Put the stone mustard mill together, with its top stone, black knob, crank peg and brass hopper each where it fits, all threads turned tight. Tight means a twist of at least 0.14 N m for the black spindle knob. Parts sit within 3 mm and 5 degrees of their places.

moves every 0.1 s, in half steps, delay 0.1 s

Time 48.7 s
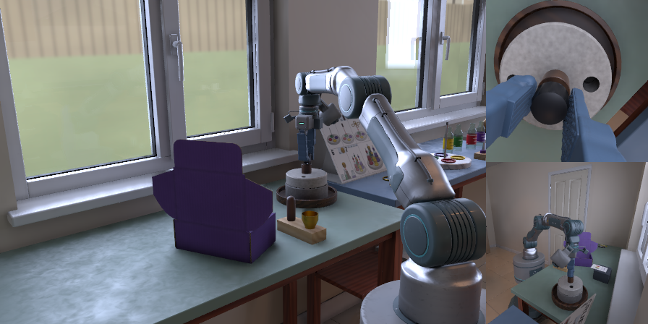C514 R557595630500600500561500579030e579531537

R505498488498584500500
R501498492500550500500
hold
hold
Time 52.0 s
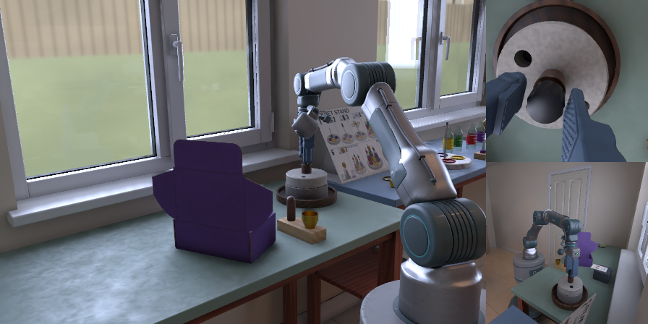C514 R556594623500600500520500402039e579522530

R515496507500380498500
R513498511500380498500
R509498513500384498500
R503500512500396500500
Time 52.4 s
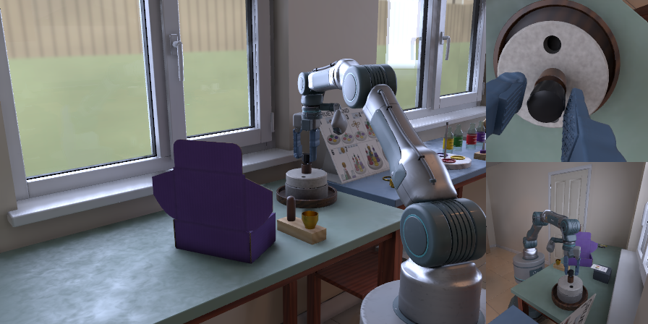C514 R559594625500600499588500453039e580524532

R497498510502416500487
R497498506502452500500
R498496500
R498496498500498498492
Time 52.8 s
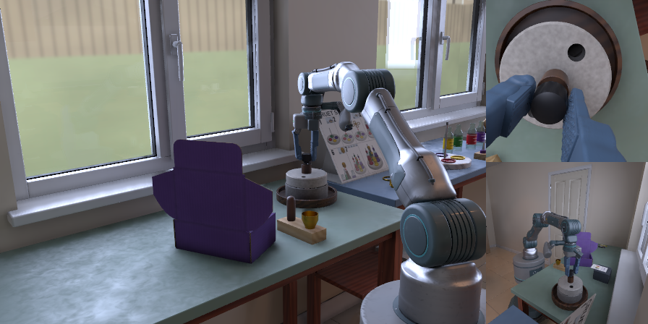C514 R559594627500600500600500502031e580527534

R498496496500506500500
R499496494502534500500
R497496490502566500504
R495496486500594500500
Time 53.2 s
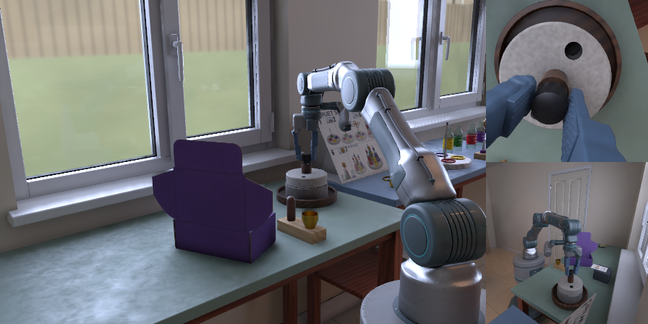C514 R559594627501600500599499485030e580526534

R493496485500610502500
R489496485500618502500
R487496489498620502500
R487496491500620502500
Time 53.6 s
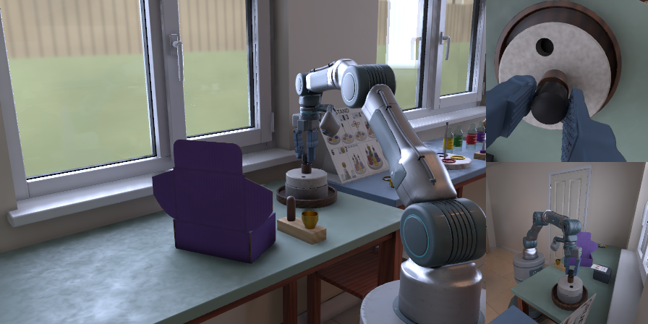C514 R557595624501600500557500418030e579524531

R486496495500620502500
R486496497500620502500
R486496501500618502500
R488496503500618502500
